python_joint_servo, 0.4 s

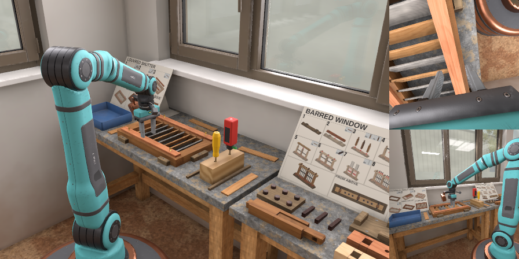R joints 7 -8 125 0 63 -62, 536 -56 83, 0 0 -100, -82 58 0, 49. Camera -942 -546 797, 90 17 -41, 18 -98 -1
arm.servo_j([0.118, -0.134, 2.173, 0.001, 1.097, -1.076])
arm.gripper.move(0.049)

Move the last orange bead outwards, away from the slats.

arm.servo_j([0.119, -0.117, 2.197, 0.002, 1.058, -1.077])
